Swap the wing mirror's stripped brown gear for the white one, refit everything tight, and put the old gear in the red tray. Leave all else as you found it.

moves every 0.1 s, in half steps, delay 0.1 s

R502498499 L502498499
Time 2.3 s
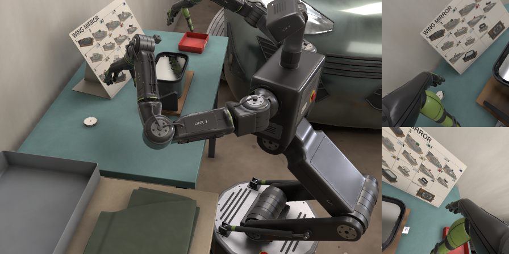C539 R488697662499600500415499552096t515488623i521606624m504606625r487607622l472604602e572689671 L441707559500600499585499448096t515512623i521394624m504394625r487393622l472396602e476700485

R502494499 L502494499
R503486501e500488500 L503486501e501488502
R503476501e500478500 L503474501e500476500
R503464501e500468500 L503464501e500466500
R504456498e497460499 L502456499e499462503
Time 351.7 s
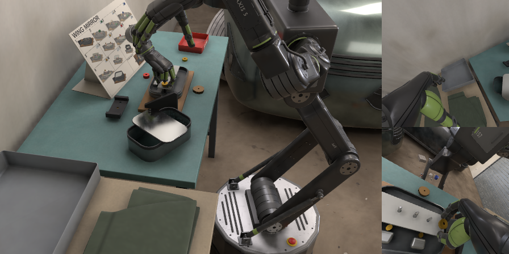C539 R473724592499600499595501469031t515524624i524569626m506569625r490540564l478540557e502655643 L486612457501600500600499509096t515512623i521394624m504394625r487393622l472396602e553622443

R502488499501388502500
R503488501500388500500l500500501e489476446
R502492499502388499500e494458452
R502496499503388501500e499450463
R501498502501388502500
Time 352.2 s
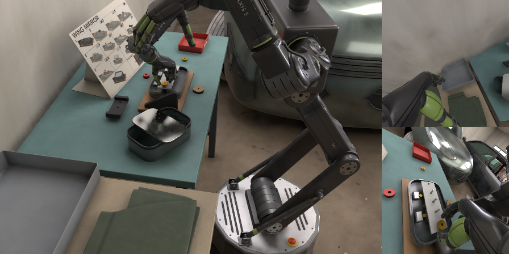C539 R473722591499600499574501567031t515524624i524569626m506569625r490540566l479539559e498649628 L486612457501600500600499509096t515512623i521394624m504394625r487393622l472396602e553622443

R504500505500390500500
R503496503500390500500
R503498503502390499500
R503498501502390499500
R503500501500390500500
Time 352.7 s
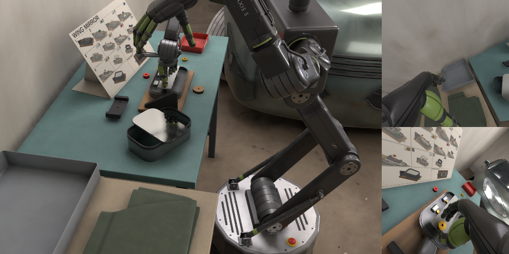C539 R474722591499600500479500598031t515524624i524569626m506569625r490540566l479539559e500639630 L486612457501600500600499509096t515512623i521394624m504394625r487393622l472396602e552622443

R503504503500390500500
R504508505499390498500e525498585
R504508505497390499500i500498500m500499500e533524605
R503506503498390501500t500504501i500494500m500495500e545538616
R503504503498392501500e555542609
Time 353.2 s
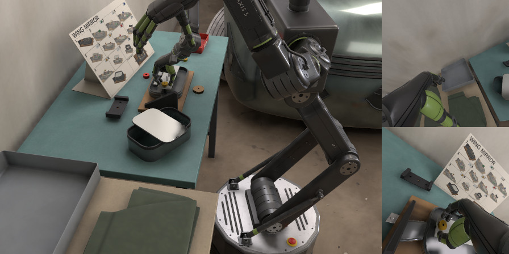C539 R474724591500600500405500532030t515524624i524569626m506569625r490540566l479539559e506637649 L486612457501600500600499509096t515512623i521394624m504394625r487393622l472396602e553622443

R502502504498396501500t500504500i500494500m500495500
R502500505497398499500t500506500i500494500m500501500
R500498504497414499500i500499500
R499498503498454501500t500505500
R499498503498488501500t500505498i499492498m500496499
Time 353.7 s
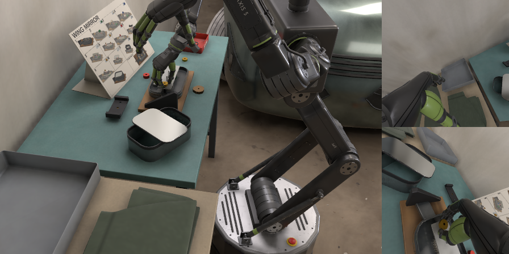C539 R475724591500600501419500442021t515530625i525564627m506567625r490540566l479539559e518638668 L486612458501600500600499509096t515512623i521394624m504394625r487393622l472396602e553622443

Rt501514495i498488496m500491497r500500497l500500498
Rt502522492i497484495m500488496l501500497
Rt502522492r500500497
R500496504500504500500t502522492r500500497l501501498
R502498504500534500500r500500497l501500498
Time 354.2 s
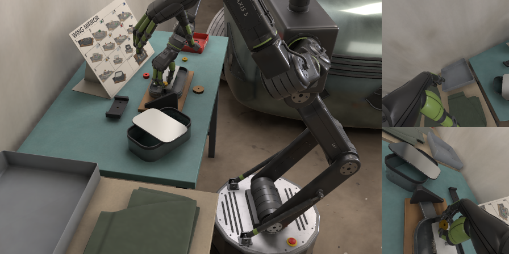C539 R474725591499600500422499437017t516531624i524562626m506564625r490540563l479539557e518638669 L486612457501600500600499509096t515512623i521394624m504394625r487393622l472396602e552622443

R501498502500574500500l500500498
R499498503500602500500r500500497l500500498
R499498503501612502500e446520432
R499498503501612502500t501520493m499489496r500501497l500501498
R499498503503612501500
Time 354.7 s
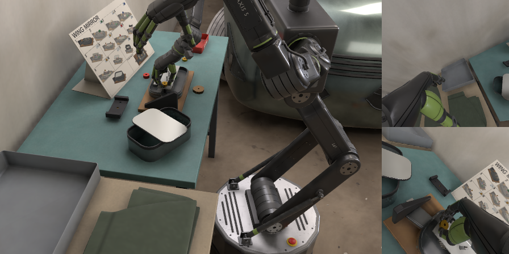C539 R474725591500600499400500499016t516532624i524561626m507565625r490540559l479540554e511645661 L486612457501600500600499509096t515512623i521394624m504394625r487393622l472396602e553622443

R499496503502612499500
R502496504500612500500i498488496r500501499l500501498
R502498504500612500500e473504420
R503498503502610499500e479478418
R503496503502610499500r499501499e486472423
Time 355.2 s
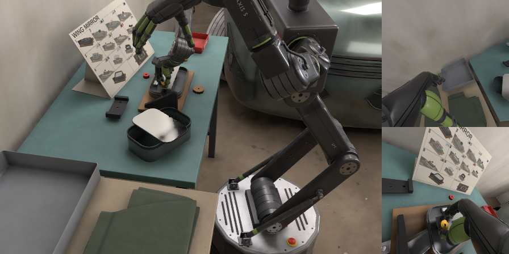C539 R473725590499600499449501586015t515532624i525560626m506565625r490541557l478541551e500650639 L486612457501600500600499509096t515512623i521394624m504394625r487393622l472396602e553622443

R503496501500610500500e491486440
R503496501500610500500e495506463
R501496502498612501500
R503496501498612501500
R503496501498610501500e500526509
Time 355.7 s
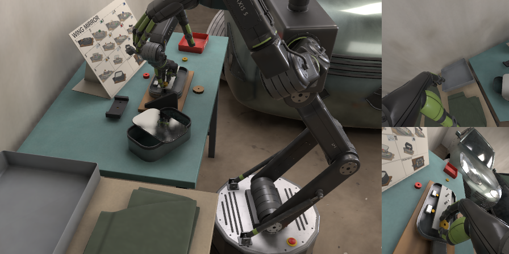C539 R473725591499600501548500587015t516533624i525561626m506565626r490542556l478542551e498649627 L486612458501600500600499509096t515512623i521394624m504394625r487393622l472396602e553622443

R503498501498610501500
R503498501498610501500
R503496501496612502500
R502498499497612503500
R502498499499612503500
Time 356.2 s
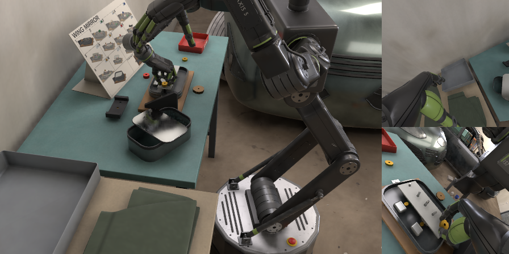C539 R473725592500600501600500503015t516533624i525561626m506565626r490542556l478542551e499655636 L486612458501600500600499509096t515512623i521394624m504394625r487393622l472396602e553622443

R502498499499612503500t500519493i497489496r500501500
R500498500497612503500t500509497i499495498m500495498
R500496500497612503500t500499500i500501500m500501500r500499500
R500496500499584503500t500498500i500502500m500503500r500499500
R501496502498540501500t500496500i500504500m500504500
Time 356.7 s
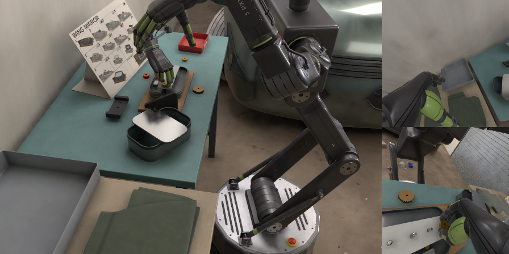C539 R474725592500600501554501416017t516531624i525562626m506565625r490543556l478542551e509654660 L486612458501600500600499509096t515512623i521394624m504394625r487393622l472396602e553622443

R501498502t500494500i500509500m500506500r500499502l500499502
Ri499509499m500503500r500499504l500499503
Ri499504500m500500499l501498506
Ri499500500m500498500r500499506l500500504
Rt499499500l500500502
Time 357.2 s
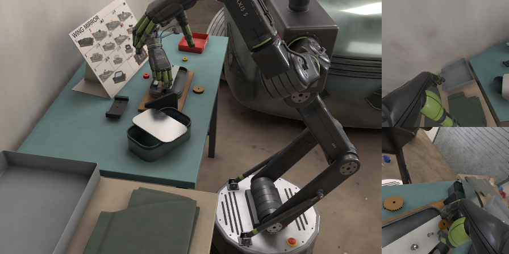C539 R474725592500600500538500407031t516525624i524571625m506571625r490541560l478540554e512654664 L486612457501600500600499509096t515512623i521394624m504394625r487393622l472396602e553622443

R502498504501500502500r500500504l500500502
Ri500499500r500500502
R502498504r500500502
Rl501500501
Rl501500501
R501498502500490500500
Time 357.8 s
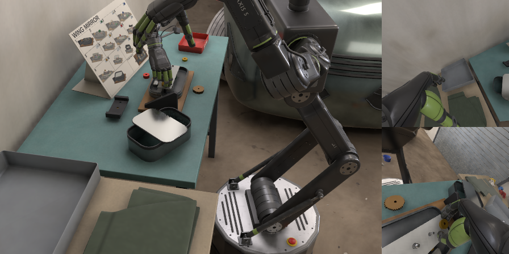C539 R474724593499600500538501407030t515524624i524569626m506569626r490540566l478540558e512653664 L486612457501600500600499509096t515512623i521394624m504394625r487393622l472396602e553622443

R500498500500450500500l500499501
R498500496500408500500
R498500496499390498500
R500498496499388498500
R501492497500388500500e463490402
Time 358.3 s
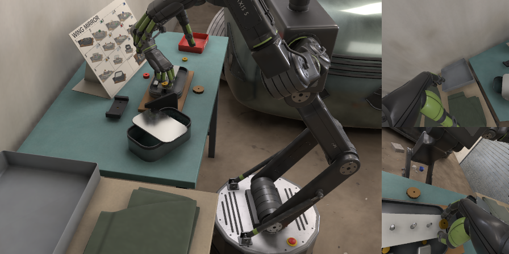C539 R473725592499600500581500442030t515524624i524569626m506569626r490540566l478539559e505656651 L486612458501600500600499509096t515512623i521394624m504394625r487393622l472396602e553622443

R504488498500388500500e475484415
R503486501503388501500
R503490501503388501500e488478438
R502494499500388500500e491462445
R503496501502388499500
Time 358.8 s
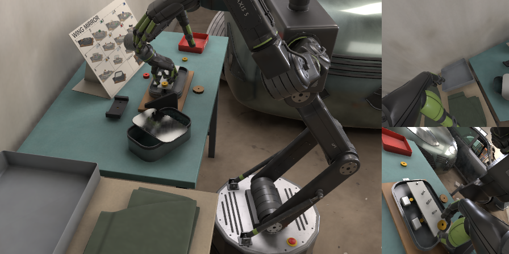C539 R473723591499600499591501541030t515524624i524569626m506569626r490540566l478539559e498652631 L486612457501600500600499509096t515512623i521394624m504394625r487393622l472396602e553622443

R503496501502390499500
R503498501500390500500
R503498501500388500500
R503498503500390500500e508462518
R505498502500390500500e510470533
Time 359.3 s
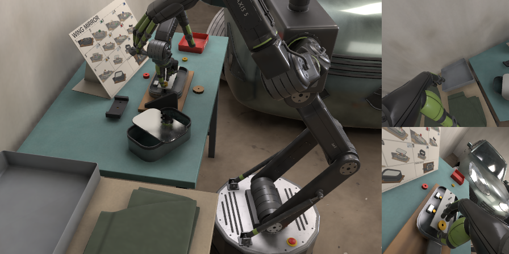C539 R473722591500600500510500599030t515524624i524569626m506569626r490540566l478539559e499643628 L486612457501600500600499509096t515512623i521394624m504394625r487393622l472396602e553622443

R503498503500390500500
R503502503497390499500
R503506503499390498500
R503508503500390500500e528498584
R503508503498390501500t500504501i500493500m500494500e539522603
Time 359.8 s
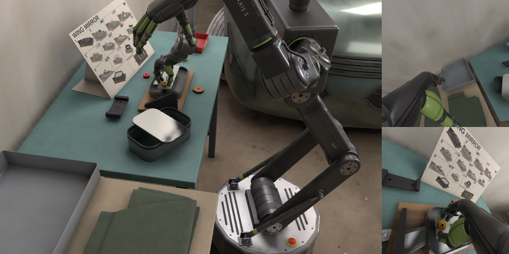C539 R474723591500600500419500559030t515524624i524569626m506569626r490540566l478539559e503636641 L486612457501600500600499509096t515512623i521394624m504394625r487393622l472396602e552622443

R503506503497390499500e551538615
R502504505497390499500t500504500i500493499m500494499
R502500505498390501500t500506499i500498499m500500499
R503500503498400501500
R503498501496440500500t500504500m500501500
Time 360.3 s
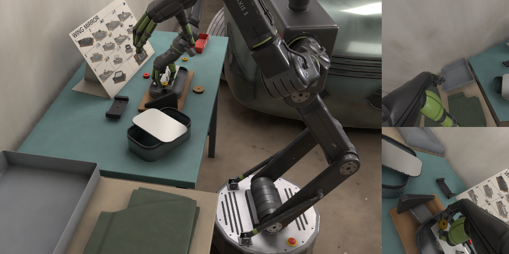C539 R474725592500600501408500461021t515529624i525565626m506564625r490540566l478539559e516639666 L486612458501600500600499509096t515512623i521394624m504394625r487393622l472396602e553622443

R501496502496480500500t500498500
Rt501507498i499495499m500495498r500500499
Rt502515495i498492498m500491497r500500497l501500497
Ri498491498
Rr500500497
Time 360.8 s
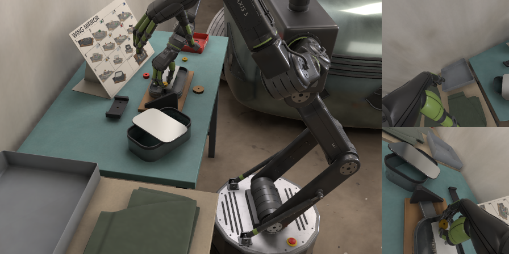C539 R474725592499600500422499437018t515532624i524563625m506566625r490540564l479539558e518636668 L486612457501600500600499509096t515512623i521394624m504394625r487393622l472396602e553622443

R499498503r500500497l501501497
R498498501
Rt501515495i499492497r500500497
Rt501514496r500501497l500500498
Rt501516495m499492497l500500498
Rt501519493i498491497m499491496r500501498
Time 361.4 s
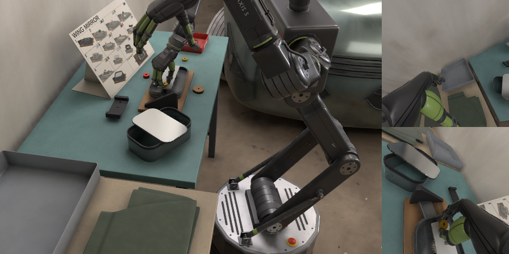C539 R474725592500600500422499438017t515531624i524562625m506565625r490540559l479540553e518636668 L486612457501600500600499509096t515512623i521394624m504394625r487393622l472396602e553622443

R501498502502522499500t502521492i498490497m499490496r500501498l500501499
R501498502502566499500l500501499e483528486
R500498500501598502500r499501499
R499496498501608502500t501518494i498491497m501492497r499501499l500501499
R497496499501610502500t501520493i497490497m501491497e446518421
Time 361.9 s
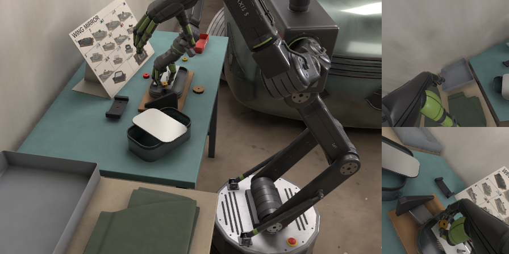C539 R474725591500600500401500484016t515532624i525562625m505564625r490541557l479541552e514641665 L486612457501600500600499509096t515512623i521394624m504394625r487393622l472396602e552622443

R497496499501612502500r500501499
R497496499503612501500t503521493r500501499
R498496501503612501500
R498496501500612500500e473524424
R498498501500612500500e479502422
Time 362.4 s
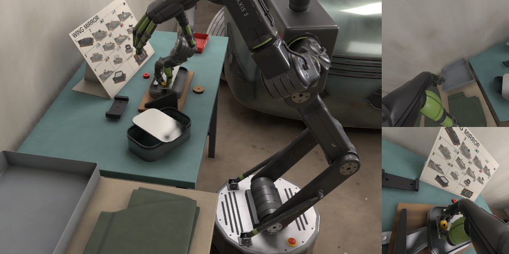C539 R474725591499600500437500577017t513531624i523561625m506564625r490543556l478542551e502648643 L486612457501600500600499509096t515512623i521394624m504394625r487393622l472396602e553622443

R498496501502612499500e485482426
R498496501502612499500e490484437
R498496501500612500500t506521493i499491497m499490496e494500457
R497496503498612501500
R497496503498612501500
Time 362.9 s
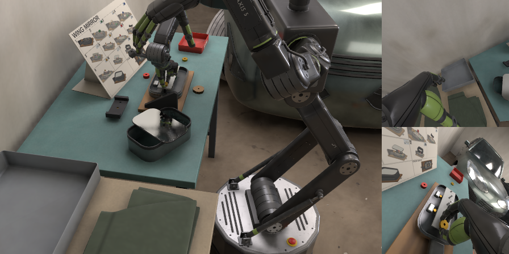C539 R473725591500600500544500590016t512533624i524562625m505565626r490543556l478542551e498649627 L486612457501600500600499509096t515512623i521394624m504394625r487393622l472396602e553622443

R498496505498612501500
R500496504498612501500
R500496504498612501500
R500498504498612501500
R500498504499614503500
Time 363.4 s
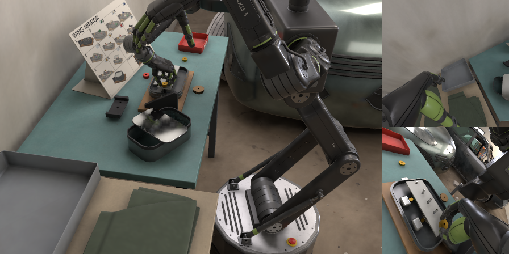C539 R473725592500600501598500518016t514533624i525563625m505565626r490543556l478542551e499655632 L486612457501600500600499509096t515512623i521394624m504394625r487393622l472396602e553622443

R502496504499614503500t505519493i497489496m501489495
R502498504498614501500
R502498504498612501500t503511497i498494498m500494498
R502498504499614503500t500501500i500499500m499499500
R502496504497594503500t500498500i501502500m499502500
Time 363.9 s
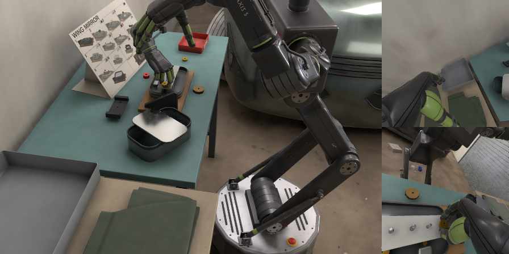C539 R474725592500600502565501424017t514533624i524563625m506565625r490543556l478542551e506656653 L486612457501600500600499509096t515512623i521394624m504394625r487393622l472396602e553622443

R502496504496550502500t500496500i500504500m500504500
Rt500493500i500506500m500505500r500499502l500499501
Rt501494500i499505499m501504499r500499504l500499504
Ri499503500m501502500l500499503
Ri499500500m501498500r500499506l501499505
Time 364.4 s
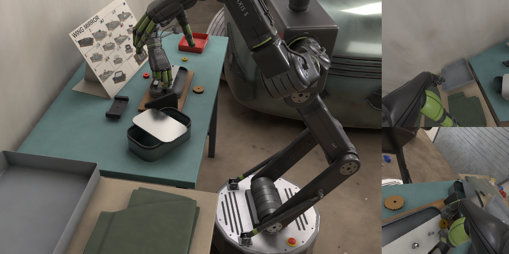C539 R473725592500600500538500407030t514526624i524570625m505572625r490541559l478541553e512655664 L486612457501600500600499509096t515512623i521394624m504394625r487393622l472396602e552622443

Rl500500503
R504498500r500499505l500500503
Rr500500502l500500502
Rr500500502
hold
Rl501500501
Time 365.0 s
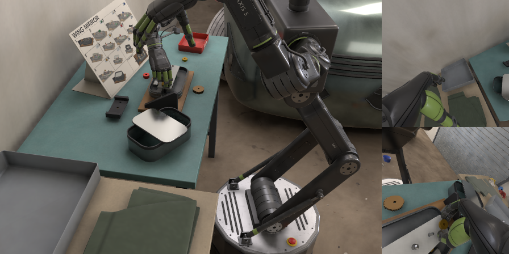C539 R474725592500600500538500407029t515525624i524569625m506569625r490540565l478540558e512655664 L486612457501600500600499509096t515512623i521394624m504394625r487393622l472396602e553622443

R503498501500494500500
R500500500500458500500l500499501
R499500498500416500500l500499501
R498498496500394500500
R498496496500388500500
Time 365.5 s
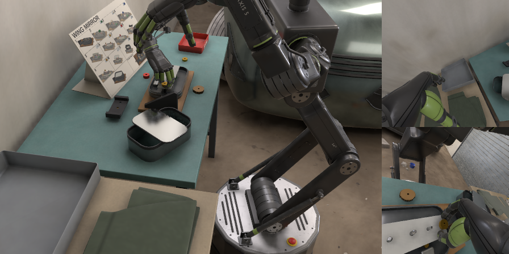C539 R473725592499600500572500430029t515525624i524569625m506569625r490540566l478539560e508656657 L486612458501600500600499509096t515512623i521394624m504394625r487393622l472396602e553622443

R499494498500388500500e464494404
R502490499502388499500
R503486501502388499500
R503488501500388500500e488472433
R501490502500388500500e491458445
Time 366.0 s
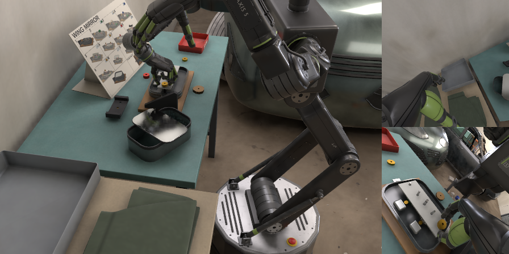C539 R473723591500600499596500526029t515525624i524569625m506569625r490540566l478539560e499655634 L486612457501600500600499509096t515512623i521394624m504394625r487393622l472396602e553622443

R503494501503388501500
R503498501503388501500
R503498501500388500500
R503498503499390498500
R503498503500390500500
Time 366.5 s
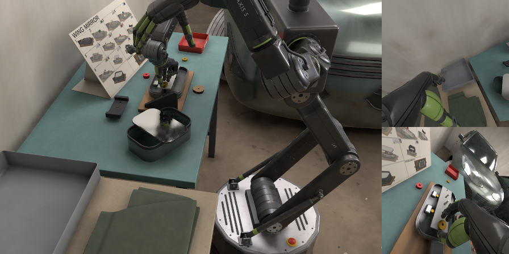C539 R473723591500600500525500597029t515525624i524569625m506569625r490540566l478539560e498646627 L486612457501600500600499509096t515512623i521394624m504394625r487393622l472396602e553622443

R503498503500390500500
R505498502500390500500
R503502501500390500500
R503504503499390498500
R503506503499390498500
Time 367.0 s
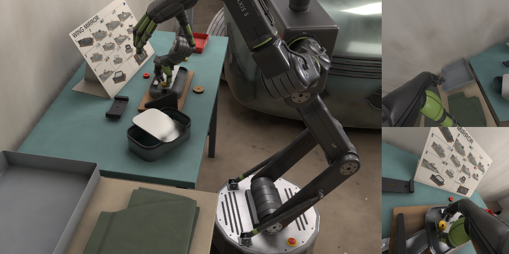C539 R474723591500600500429499570029t515525624i524569625m506569625r490540566l478539560e501638637 L486612457501600500600499509096t515512623i521394624m504394625r487393622l472396602e553622443

R503508503497390499500t500503501i500495500m500495500e537518599
R503506503497388499500e549538616
R502504505498390501500t500504500i500495500m500494500e556530607
R502500505498392501500t500506500i500495500m500500499
R502500505497396499500t500506500i500497500
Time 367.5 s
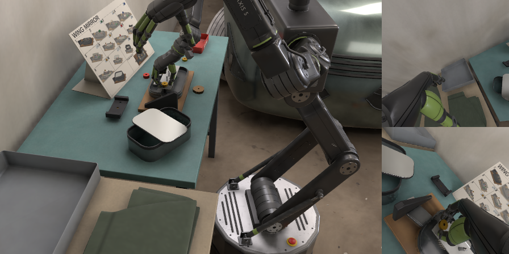C539 R474725591500600501406501465021t515529625i524565626m506565626r490540566l478539560e515640665 L486612458501600500600499509096t515512623i521394624m504394625r487393622l472396602e553622443

R501498502496430500500i500499500
R498496501496472502500t500502499i499496499m500499500
R499498503t501511496i499493498m500494498r500500499l501500499
Rt502520493i498489497m500490497r500500497l501500497
Rt501519494
